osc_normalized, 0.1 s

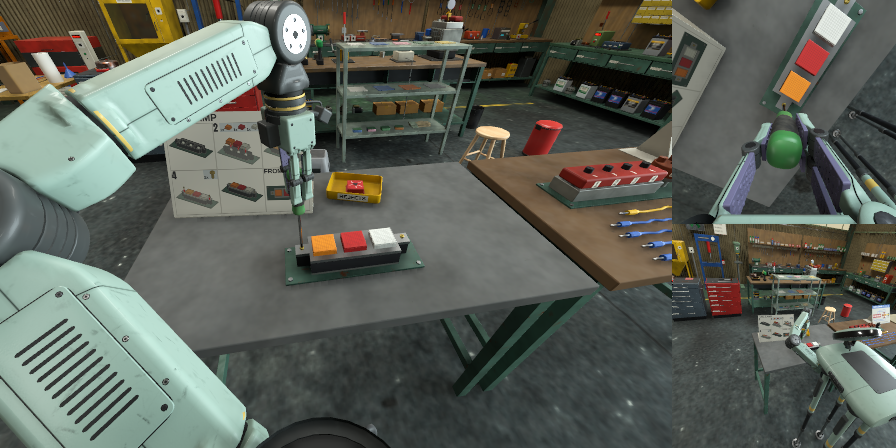R 679 19 223, 0 0 -100, -84 -55 0, 29. Base. Head -7 40. Camera 240 -10 496, 76 -9 -64, -11 -99 0

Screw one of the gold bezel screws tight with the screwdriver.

[0.000, 0.000, 0.000, 0.007, 0.002, -0.309, 0.56, 0.000, 0.000, 0.000, 0.000, 0.000]
